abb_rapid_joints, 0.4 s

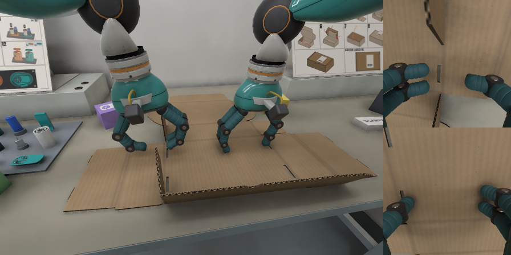R joints 90 45 -95 87 91 -64 -37, 493 -125 18, 1 2 -100, -15 99 2, 82, tips 0 -51 145, 12 49 146, -12 48 146. L joints 83 45 -82 98 83 -68 -12, 453 69 37, 3 -14 -99, -12 98 -14, 40, tips 0 29 130, 12 -28 131, -12 -28 131. Torso joints 478. Base. Head 0 33. Camera 197 -1 252, 84 0 -55, 0 -100 0
T_ROB_R: MoveAbsJ [90.0,44.5,-94.7,87.4,90.5,-64.3,-37.0], vmax, fine, tool0;
T_ROB_R: g_MoveTo 82.2;
T_ROB_R: Set_thumb [0.0,-50.8,145.3];
T_ROB_R: Set_index [11.5,49.0,146.0];
T_ROB_R: Set_middle [-11.5,48.0,146.3];
T_ROB_L: MoveAbsJ [82.9,44.7,-81.9,97.9,82.6,-68.4,-12.0], vmax, fine, tool0;
T_ROB_L: g_MoveTo 39.5;
T_ROB_L: Set_thumb [0.0,28.7,129.7];
T_ROB_L: Set_index [11.5,-27.8,130.7];
T_ROB_L: Set_middle [-11.5,-28.0,130.8];
Set_torso [478.0];
Set_base [0.0,0.0,0.0];
Set_head [0.0,33.2];

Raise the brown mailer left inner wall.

T_ROB_R: MoveAbsJ [89.9,43.7,-95.5,87.1,89.7,-64.6,-36.8], vmax, fine, tool0;
T_ROB_R: g_MoveTo 67.3;
T_ROB_R: Set_thumb [0.0,-44.9,145.6];
T_ROB_R: Set_index [11.5,46.3,147.1];
T_ROB_R: Set_middle [-11.5,47.5,146.8];
T_ROB_L: MoveAbsJ [80.7,59.9,-81.2,107.1,85.2,-67.0,-18.4], vmax, fine, tool0;
T_ROB_L: g_MoveTo 39.7;
T_ROB_L: Set_thumb [0.0,28.2,129.6];
T_ROB_L: Set_index [11.5,-27.9,130.0];
T_ROB_L: Set_middle [-11.5,-27.5,130.7];
Set_torso [477.1];
Set_base [-0.1,-0.1,0.0];
